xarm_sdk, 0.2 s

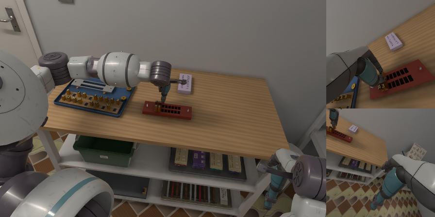R 469 -596 237, 0 0 -100, 100 0 0, 119, tips 21 -13 152, 30 130 154, 6 130 155. L 818 -85 85, 0 -1 -100, -91 -42 0, 1, tips 22 -42 153, 25 -72 155, 9 -55 79. Base. Camera 20 -418 831, 67 27 -69, 43 -90 6
right.set_servo_cartesian([469.1, -595.5, 237.2, -180.0, 0.0, 90.0])
right.set_gripper_position(850)
right.move_thumb(21.3, -13.5, 151.9)
right.move_index(29.9, 129.6, 153.6)
right.move_middle(5.7, 130.3, 154.5)
left.set_servo_cartesian([818.3, -85.4, 85.2, 179.9, -0.4, -65.1])
left.set_gripper_position(11)
left.move_thumb(21.5, -41.7, 152.7)
left.move_index(24.7, -72.1, 154.6)
left.move_middle(9.0, -55.1, 78.7)
base.move(0.0, 0.0, 0.0)

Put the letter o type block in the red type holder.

right.set_servo_cartesian([469.1, -595.6, 237.3, -180.0, 0.0, 90.0])
right.move_thumb(21.3, -13.4, 152.0)
left.set_servo_cartesian([818.3, -85.4, 79.2, 179.9, -0.4, -65.1])
left.set_gripper_position(2)
left.move_thumb(24.5, -57.7, 147.7)
left.move_index(26.8, -55.5, 148.8)
left.move_middle(9.0, -56.1, 78.7)
base.move(0.0, -0.1, 0.0)
